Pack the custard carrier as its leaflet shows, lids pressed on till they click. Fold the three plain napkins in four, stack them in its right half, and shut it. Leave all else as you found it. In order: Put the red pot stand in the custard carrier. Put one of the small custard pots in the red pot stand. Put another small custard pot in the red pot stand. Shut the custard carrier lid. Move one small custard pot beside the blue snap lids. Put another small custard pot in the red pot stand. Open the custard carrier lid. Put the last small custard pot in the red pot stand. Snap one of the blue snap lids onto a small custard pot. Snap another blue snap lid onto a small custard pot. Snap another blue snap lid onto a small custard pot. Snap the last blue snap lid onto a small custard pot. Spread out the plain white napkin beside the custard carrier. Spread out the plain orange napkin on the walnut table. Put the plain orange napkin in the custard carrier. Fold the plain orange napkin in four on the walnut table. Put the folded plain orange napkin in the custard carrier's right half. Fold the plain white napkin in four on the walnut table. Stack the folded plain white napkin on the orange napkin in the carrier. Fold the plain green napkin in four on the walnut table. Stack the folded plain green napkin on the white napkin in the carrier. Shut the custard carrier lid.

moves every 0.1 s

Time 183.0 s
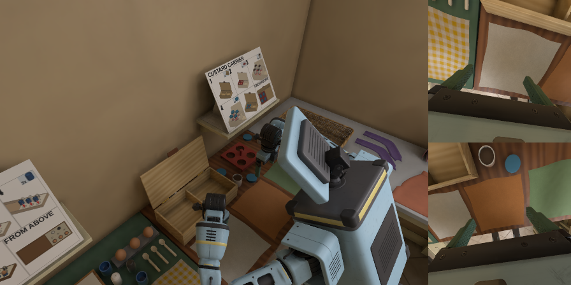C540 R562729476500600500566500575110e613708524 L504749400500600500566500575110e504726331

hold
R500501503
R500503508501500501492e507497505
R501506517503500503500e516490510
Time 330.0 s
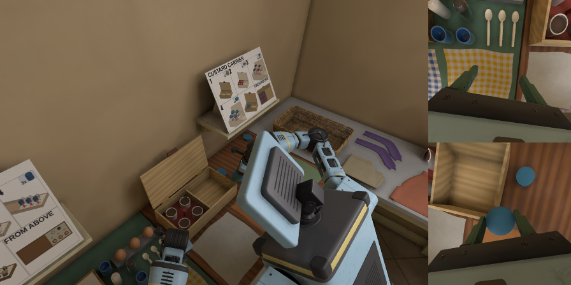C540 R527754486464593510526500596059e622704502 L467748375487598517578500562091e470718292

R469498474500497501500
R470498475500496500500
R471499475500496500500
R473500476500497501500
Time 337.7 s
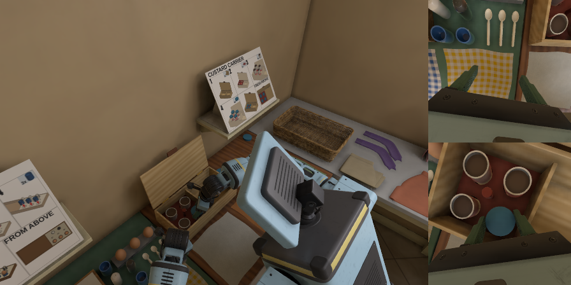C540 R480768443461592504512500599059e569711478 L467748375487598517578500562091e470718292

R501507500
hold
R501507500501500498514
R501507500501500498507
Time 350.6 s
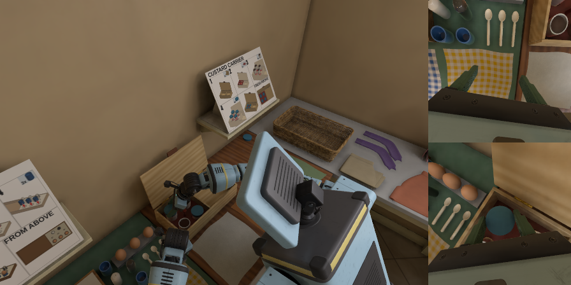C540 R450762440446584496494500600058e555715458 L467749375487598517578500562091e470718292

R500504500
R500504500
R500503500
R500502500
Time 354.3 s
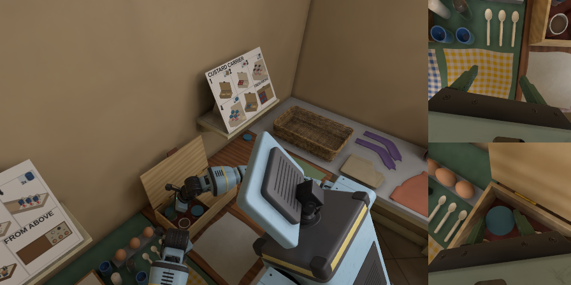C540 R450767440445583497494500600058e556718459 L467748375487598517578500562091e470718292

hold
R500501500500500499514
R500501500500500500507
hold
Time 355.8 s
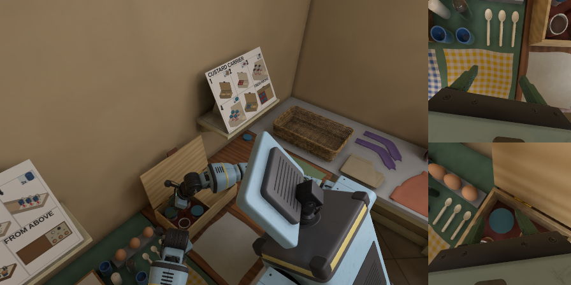C540 R450760440445584497494500600065e556715459 L467748375487598517578500562091e470718292

R507480504500501499500
R514482507500502499506
R524485511500503498500
R533488515500503497511
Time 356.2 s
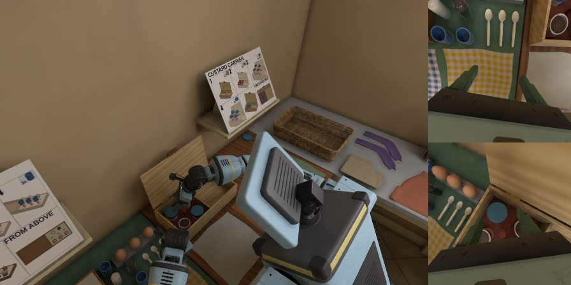C540 R458752444447585499497500600076e560709466 L467749375487598517578500562091e470718292

R540490519500504497500
R543492522500505497503
R544493523500506497500
R544495524499507496500
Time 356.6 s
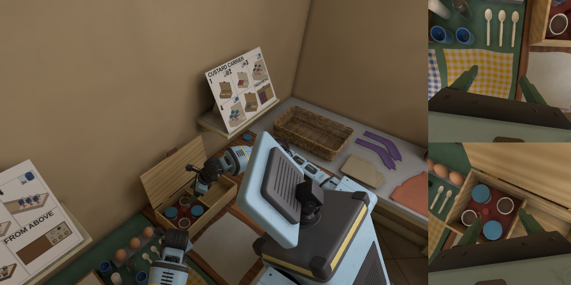C540 R477748454450587503506499600079e573705481 L467748375487598517578500562091e470718292

R543498526499508497500
R541500528499508497500
R541502530500508497500
R541502530500509498500
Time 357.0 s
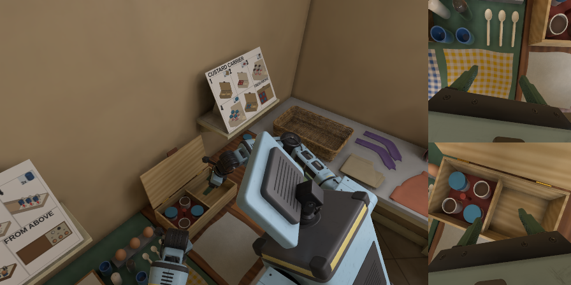C540 R495748467454589509518500598079e589703492 L467749375487598517578500562091e470718292

R541502530499509498500
R540502530499509498500e539496515
R540502530499509498500e540496513
R541502530499509498500
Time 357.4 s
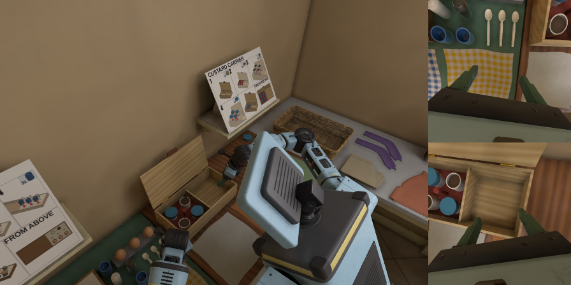C540 R513749480458590514532501595079e607703499 L467749375487598517578500562091e470718292

R541502530500509497500
R540502530500509498500
R539503530499509498500
R538503531499509498500
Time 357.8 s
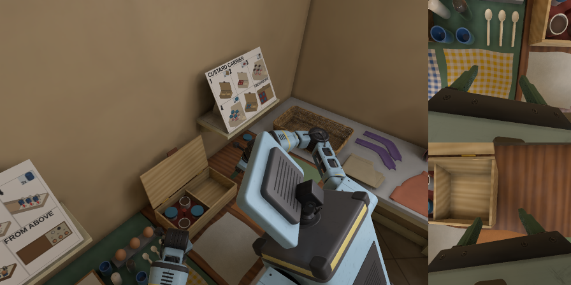C540 R530750494462591518545500589079e624705503 L467748375487598517578500562091e470718292

R536504533500509498500
R533506533500508499500
R530507535499508499500e530502497
R529508536499508499500
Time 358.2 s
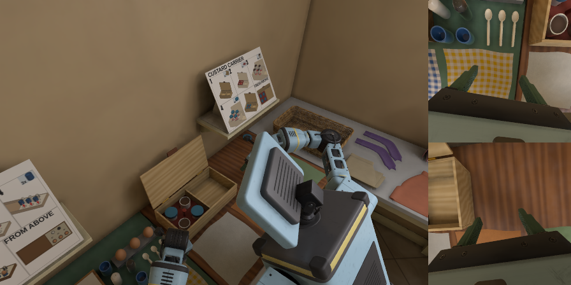C540 R543752507466591522554500584079e639707502 L467749375487598517578500562091e470718292

R528508536500508499500
R528509537500509499500
R528509537500508499500
R528509537500508499500
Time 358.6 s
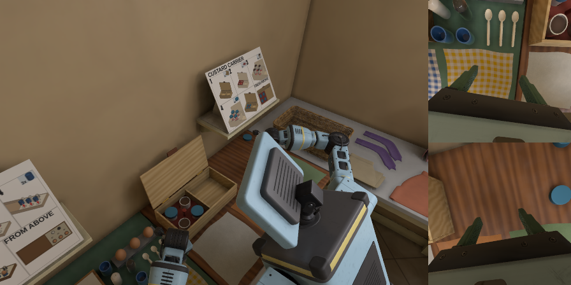C540 R557756526470592526565500576079e649710501 L467748375487598517578500562091e470718292

R527509537500508499500
R527509537500508499500
R528508537500508500500e511501497
R527508536500508500500e509500497
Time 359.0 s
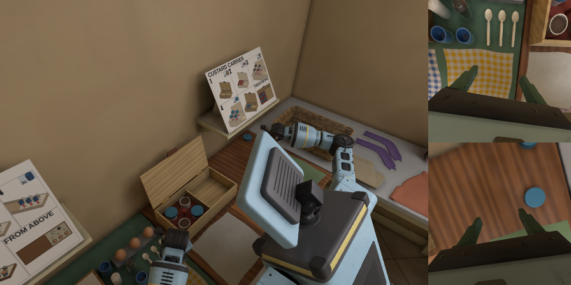C540 R569760543475592529574500567079e655712499 L467748375487598517578500562091e470718292

R525510534500508500500
R522512531500507499500
R518512529500505499500
R514512527500505500500
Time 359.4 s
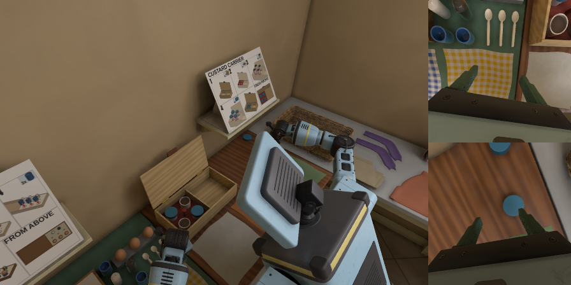C540 R578766556478593530580500560079e657713499 L467749375487598517578500562091e470718292

R512511523500504500500
R509509519501503500500
R506507513
R503505508500501500500
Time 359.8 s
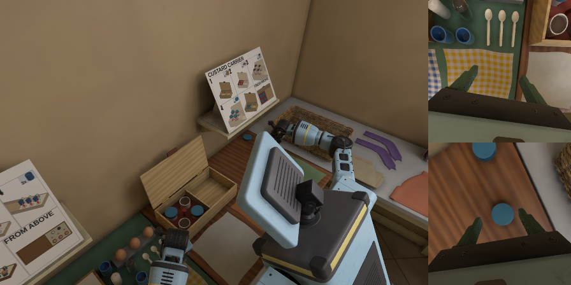C540 R582769564479593531583500556079e655714499 L467748375487598517578500562091e470718292

hold
hold
R501500500
hold
hold
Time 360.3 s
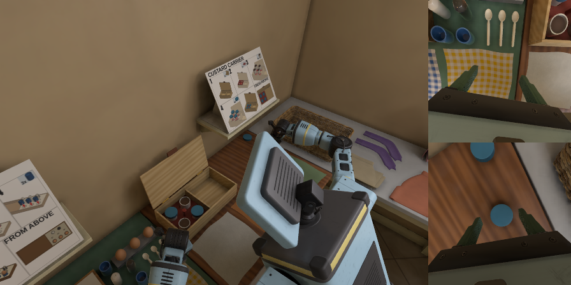C540 R582770564479593531583500556079e655715500 L467748375487598517578500562091e470718292

hold
R500503501500500500497
R500507502
R499512503500501500500
R499516503
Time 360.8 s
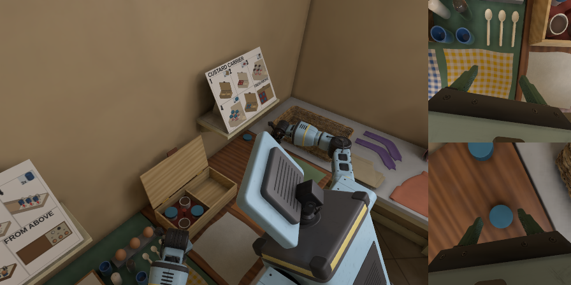C540 R582773565479593531583500555076e654715500 L467748375487598517578500562091e470718292

R500516503
R500515503
R499511502
R499509500
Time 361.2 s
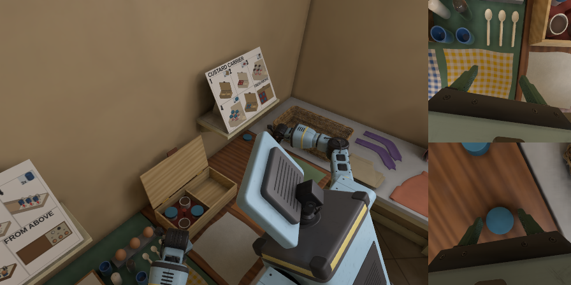C540 R582779566479593531583500555076e653717500 L467748375487598517578500562091e470718292

R500506500
R500503500
R500501500
R500501500
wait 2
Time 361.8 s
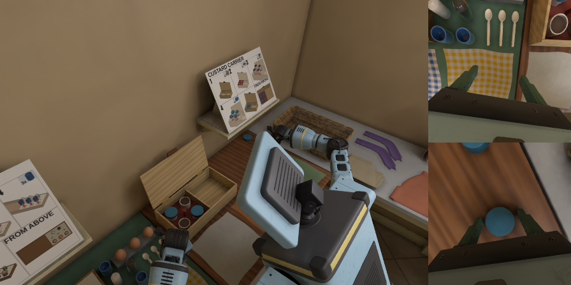C540 R582781566479593532583500555076e652718500 L467748375487598517578500562091e470718292

R500501500500500500460
R500501500500500500460
R501500501500500500460
R501500501500500500460
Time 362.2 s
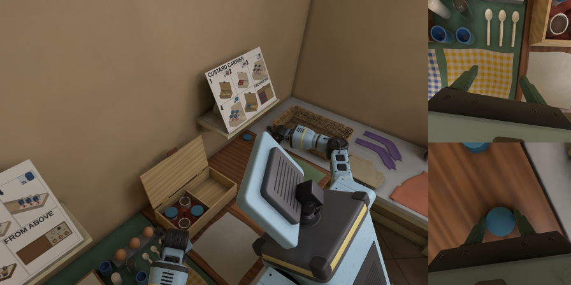C540 R582781566479593531583500555059e652718500 L467749375487598517578500562091e470718292

R500500500500500500490
R500500500500500500490
R500500500500500500490
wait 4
R500498500
R500496499
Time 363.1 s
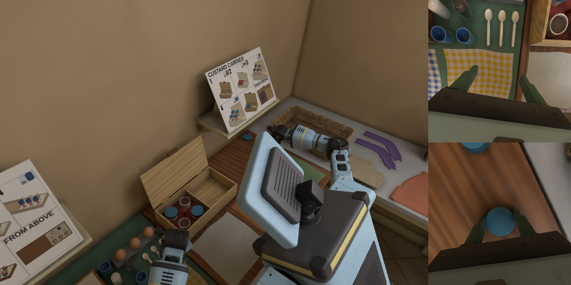C540 R582780566479593531583500555059e653718500 L467748375487598517578500562091e470718292

R500492498
R499489497e503493499
R497485494500499500500
R495483489500498500500
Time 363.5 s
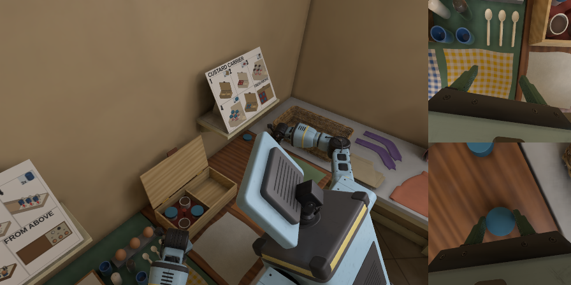C540 R581775564479593531583500556059e654716500 L467749375487598517578500562091e470718292

R491483483500496500500
R487485477500495500500
R483486471499494500500
R480487467499493500500
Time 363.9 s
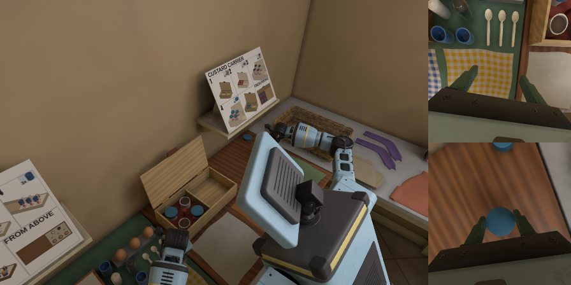C540 R575768553476593529578500563059e656714499 L467748375487598517578500562091e470718292

R479488464500492500500
R479488463500492500500
R478488463499492500500
R477489463499492499500e491493503
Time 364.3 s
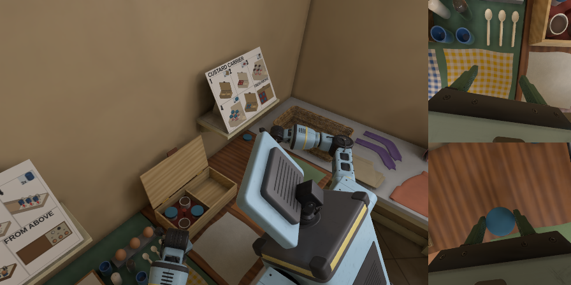C540 R565763536473593526570500572059e655713499 L467748375487598517578500562091e470718292

R476490464500491500500e489492503
R475490464500491500500
R474491463499491500500
R473492463499491500500
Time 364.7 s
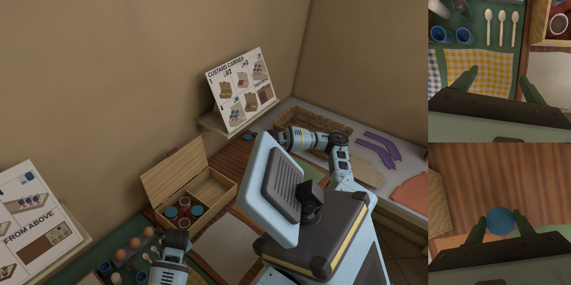C540 R556759522470593523561500580059e649710501 L467749375487598517578500562091e470718292

R473492464500490500500
R473492464500490500500e477493505
R472493463500491500500e475492503
R472493464500491500500e472492502
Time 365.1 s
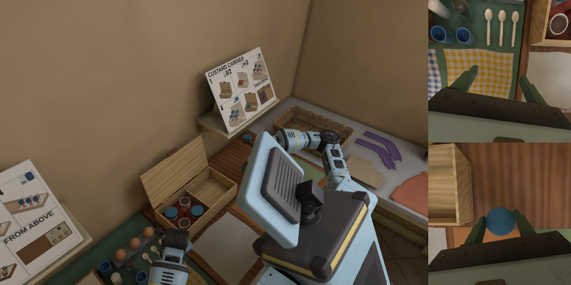C540 R542755503467593518547499588059e639708503 L467749375487598517578500562091e470718292

R471494465499491500500
R470495466499492501500
R469496466500493501500
R468498467500493500500
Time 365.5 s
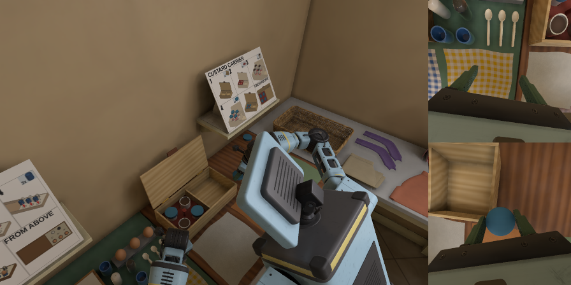C540 R529753488465593514536500593059e625705503 L467748375487598517578500562091e470718292

R467499468500493500500e463494495
R467499468500493500500
R467499468500494500500
R467500469500494500500
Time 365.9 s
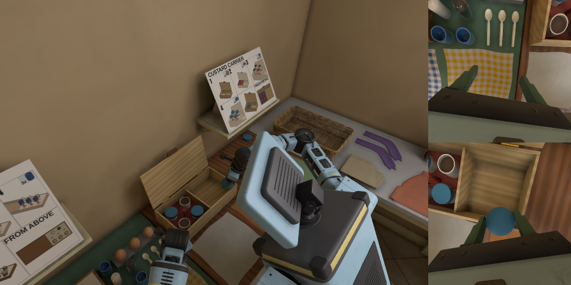C540 R514753474465593510527500596059e607704499 L467748375487598517578500562091e470718292

R468500470500495501500
R468500470500495501500
R470500472500496500500
R472500473500496500500e469497484
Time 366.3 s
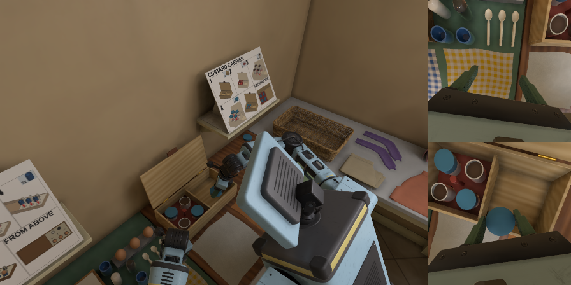C540 R500753461464593507520500598059e591704493 L467749375487598517578500562091e470718292

R473501475500497501500e472497483
R474501476500498501500
R474501476500498500500
R474501476500498500500
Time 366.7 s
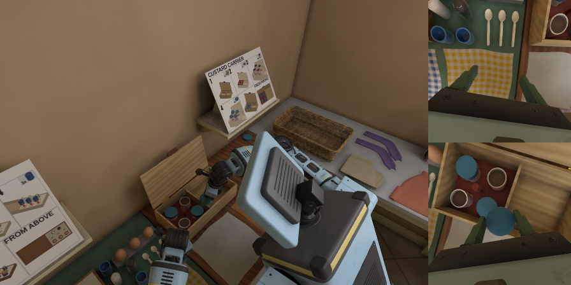C540 R489754450464593506516500599059e578703485 L467748375487598517578500562091e470718292

R474502476500498501500
R475502476500498501500
R475502477500498500500
R475502477500498500500
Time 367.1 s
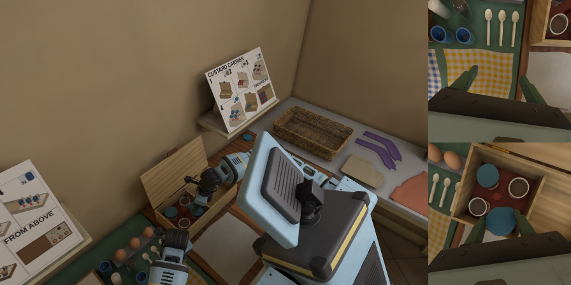C540 R478754439464593505513500599059e567704475 L467748375487598517578500562091e470718292

R477502478
R479503480500499501500
R481504483
R484504486
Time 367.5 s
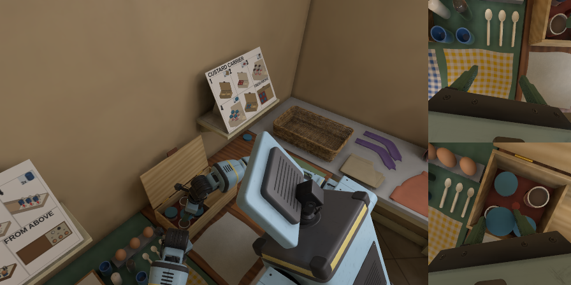C540 R469756430463593504512500599059e559706464 L467748375487598517578500562091e470718292

R489504489
R492503492
R495502496500499500500
R497502497
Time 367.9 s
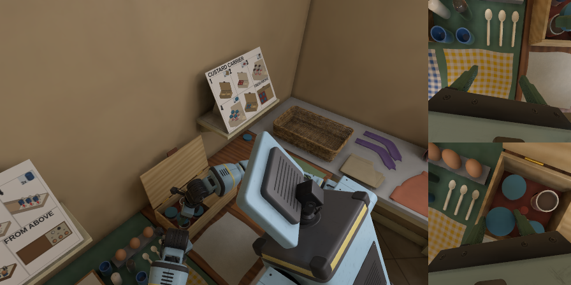C540 R466757427463593504511500599059e556707459 L467748375487598517578500562091e470718292

hold
hold
R500500500
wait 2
R500502500
R501503500
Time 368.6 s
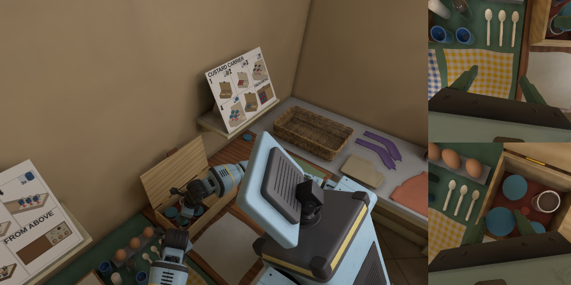C540 R465758427463593504511500599059e556708458 L467748375487598517578500562091e470718292

R501505500
R501505500
R501505500
R501505500
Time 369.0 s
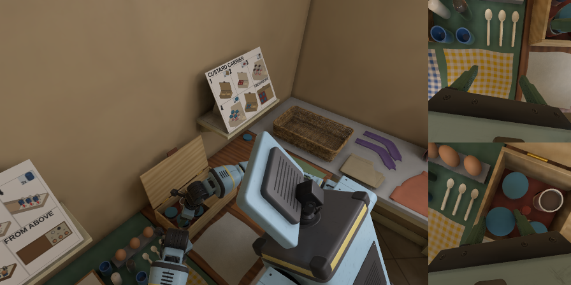C540 R466760427463593504511500599059e556709459 L467749375487598517578500562091e470718292

R501506500
R501506500
R500505500
R500505499
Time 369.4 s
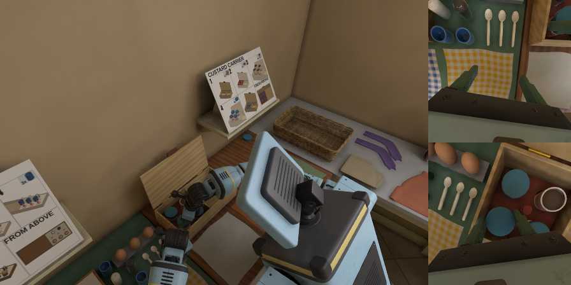C540 R466763427463593504511500599059e556710459 L467748375487598517578500562091e470718292

R500505499
R500504500
R500503500
R500503500
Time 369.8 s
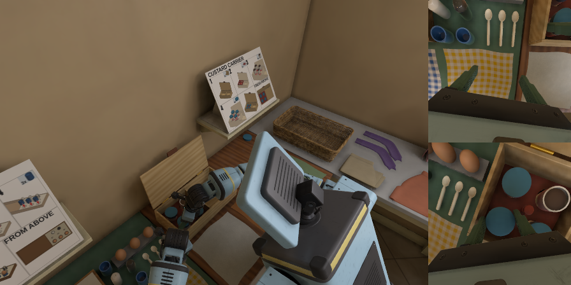C540 R466764427463593504511500599059e556711459 L467748375487598517578500562091e470718292

R500503500
R500503500
R500503500
R500504500
R500500500
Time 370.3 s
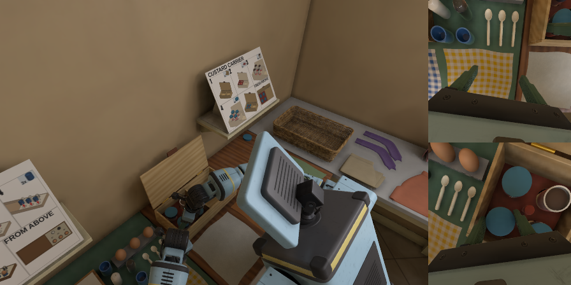C540 R466765427463593504511500599059e556711459 L467748375487598517578500562091e470718292

hold
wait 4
R500501500
R500503500
R500506500
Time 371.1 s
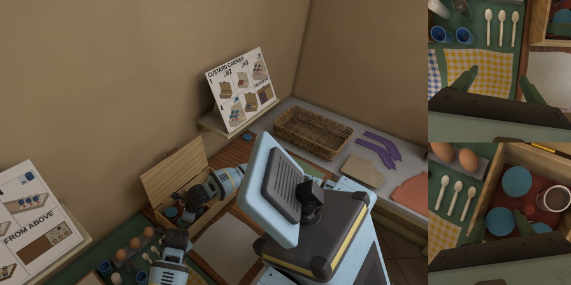C540 R466765427463593504511500599059e556711459 L467748375487598517578500562091e470718292

R500509500
R499510500
R500509500
R500508500
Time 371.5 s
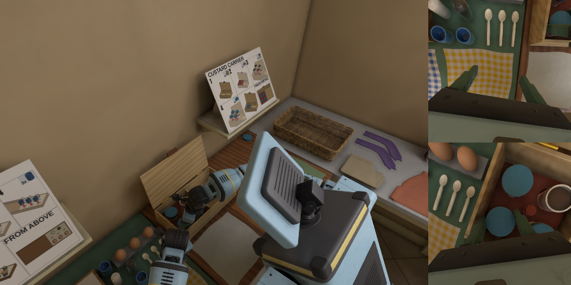C540 R466767427462593504511500599059e556712459 L467748375487598517578500562091e470718292

R500509500
R500511500
R500511500
R500511500
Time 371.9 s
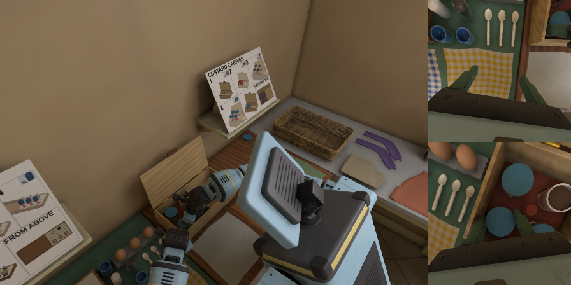C540 R466768427462592504511500599059e556713459 L467748375487598517578500562091e470718292

R500511500
R499512500500500499500
R499513500
hold
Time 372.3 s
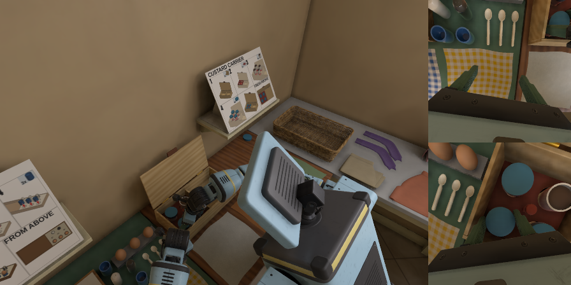C540 R466768427461592504511500599059e556713459 L467748374487598517578500562091e470718292

hold
R500513500
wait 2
R499504500500500499500
R500506500500500498500
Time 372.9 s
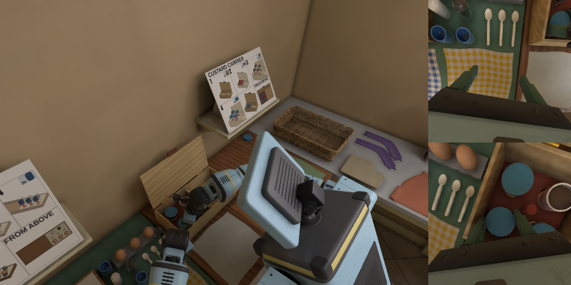C540 R466768427461592504511500599059e556713460 L467748374487598517578500562091e470718292

R500504500
R500502500
hold
R500501500500500499514
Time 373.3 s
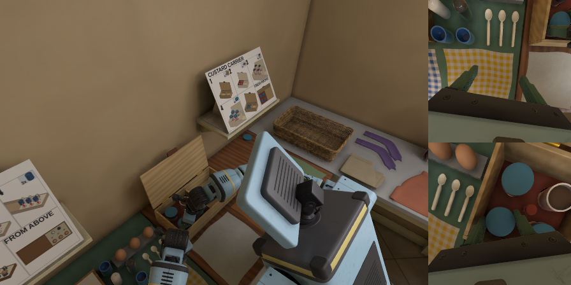C540 R466768427463593504511500599059e556713459 L467748375487598517578500562091e470718292

R500501500500500500504
hold
R500501499
hold
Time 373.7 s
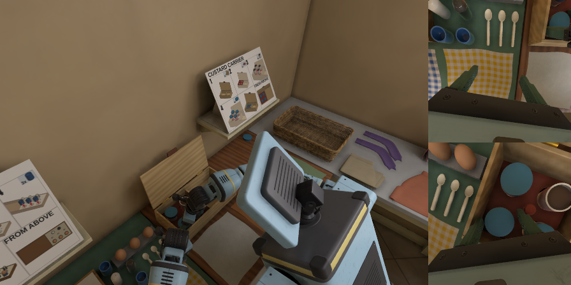C540 R466768427462593504511500599067e556713460 L467748375487598517578500562091e470718292

hold
hold
hold
R500497501
R500494500
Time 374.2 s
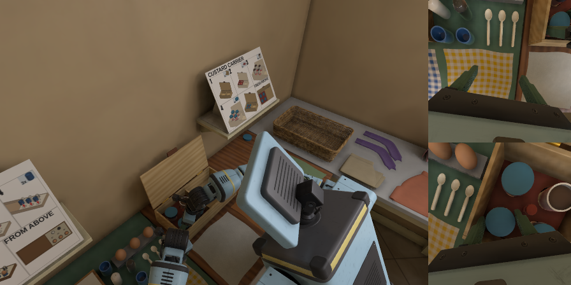C540 R466768427463593504511500599063e556712459 L467748375487598517578500562091e470718292

R500490500
R500486500
R500481501
R501479501500500500503
